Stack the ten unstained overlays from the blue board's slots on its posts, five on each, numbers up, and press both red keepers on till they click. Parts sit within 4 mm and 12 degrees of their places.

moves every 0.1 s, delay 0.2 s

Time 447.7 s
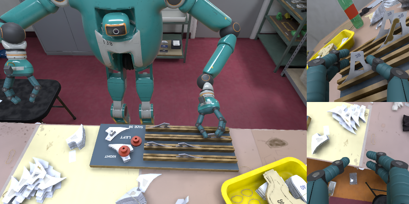C548 R374632381499585447403487481033t500474645i512525646m488525647e324604463 L551658357499527404420558517033t500526645i512475647m488475647e587616474

Lt500499500i500501500m500501500
hold
Lt500497500i500503500m500503500
Lt500499500i500501500m500501500
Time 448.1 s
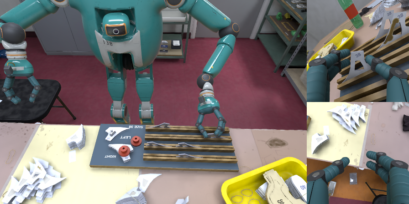C548 R374632381499585447403487481033t500474645i512525646m488525647e324604463 L551658358499527404420558517030t500524645i512477647m488477647e586617475

Lt500499500i500501500m500501500
Lt500499500i500501500m500502500
L500499500
L500498500
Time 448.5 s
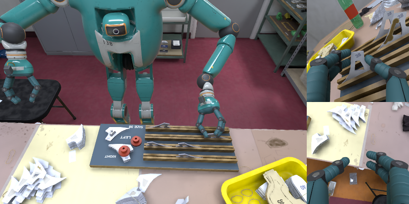C548 R374632381499585447403487481033t500474645i512525646m488525647e324604463 L551658358499527404420558517027t500522646i512479647m488478647e586617475

L500495499t500498499m500502499
L500493498
L499490497
L499487497501500500500i500501500
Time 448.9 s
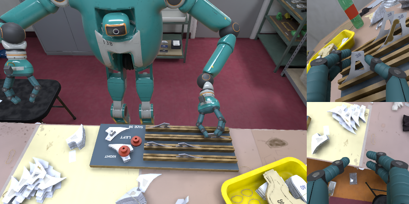C548 R374632381499585447403487481033t500474645i512525646m488525647e324604463 L551657357499527404420558517026t500522646i512479647m488479647e587616475

L499480495502500500500
L498472492503500500500
L495467491506500500500e514460476
L490466491510500500500
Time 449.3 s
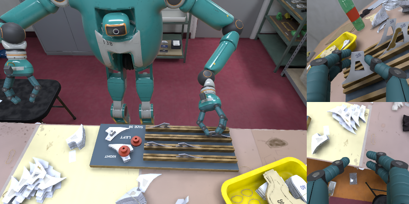C548 R374632381499585447403487481033t500474645i512525646m488525647e324604463 L551651356499529404420557518025t500522645i512479647m488479647e589611472

L480473494513499500500
L469484497516499500500
L459494500517499500500
L451501502518500500500
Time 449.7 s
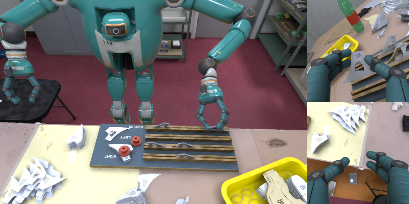C548 R374632381499585447403487481033t500474645i512525646m488525647e325604463 L546638352500541409420555524025t500522645i512479647m488479647e593594460

L446505504519500500500e476513452
L446505503519500500500e470513449
L447505503519499500500e464514449
L447505503520499500500e459513451
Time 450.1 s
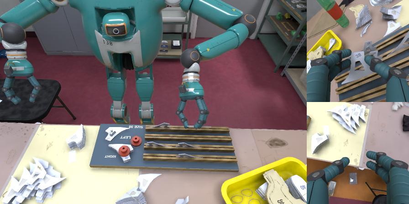C548 R374632381499585447403487481033t500474645i512525646m488525647e324604463 L526638354501563422420547537025t500522645i512479647m488479647e586596442

L447504503519500500500e455510454
L447504503519499500500e451507457
L447506503519499500500e448505461
L447505502518499500500
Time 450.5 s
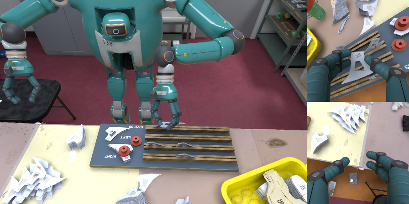C548 R374632381499585447403486481033t500474645i512525646m488525647e324604463 L503640356502582443420535548025t500522645i512479647m488479647e569601422

L448506502518499500500
L447505502519499500500
L447506502519500500500
L447507502518500500500
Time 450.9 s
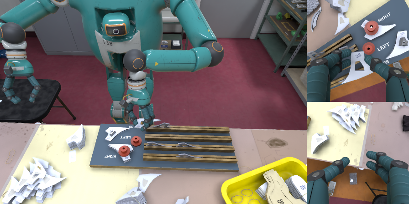C548 R374632381499585447403486481033t500474645i512525646m488525647e324604463 L480643358503595468419521555025t500522645i512479647m488479647e545603407

L452509502516499500500
L460512501514499501500
L473518501511499501500
L484522500508500500500
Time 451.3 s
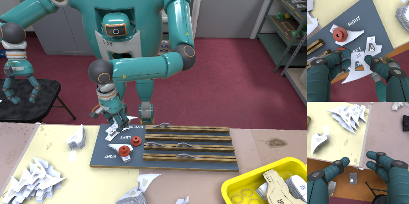C548 R373632381499585447403487481033t500474645i512525646m488525647e324604463 L457646360504600495419506558025t500522645i512479647m488479647e519601400

L493525499505500500500
L498523499503500500500
L501518500502500500500
L501511500
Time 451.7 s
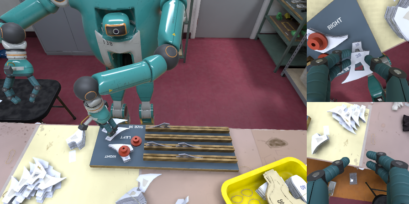C548 R374632381499585447403487481033t500474645i512525646m488525647e324604463 L449655361504600509419498558025t500522645i512479647m488479647e506602401

L500506500
hold
hold
hold
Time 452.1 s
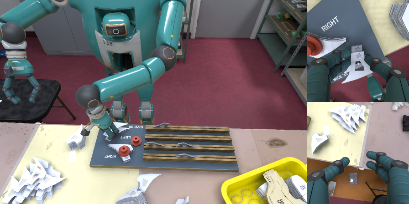C548 R374632381499585447403487481033t500474645i512525646m488525647e324604463 L449661361504599511419496558025t500522645i512479647m488479647e504603402

L501503499500499498500
L501506498501499495500
L500508499
L500508500
L500507500
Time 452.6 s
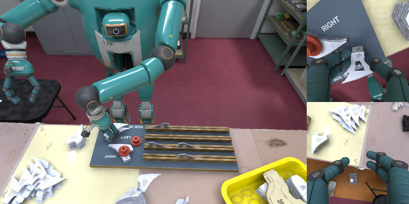C548 R374632381499585447403487481033t500474645i512525646m488525647e324604463 L449662361507599512418499557025t500522645i512479647m488479647e502603402

L500505500
L500505500
L500504500
L500502500
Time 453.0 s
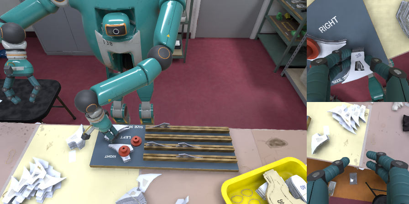C548 R374632381499585447403487481033t500474645i512525646m488525647e324604463 L449665361508599512418500557025t500522645i512479647m488479647e501603403

hold
hold
Lt500499500m500501500
Lt500501500m500501500
Lt500502500i500498500m500498500
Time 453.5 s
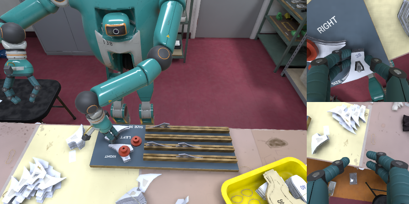C548 R374632381499585447403487481033t500474645i512525646m488525647e324604463 L449666361508599512418500557025t500522645i512479647m488479647e501604403

Lt500503500i500497500m500497500
Li500496500
Lm500497500
Lt500501500
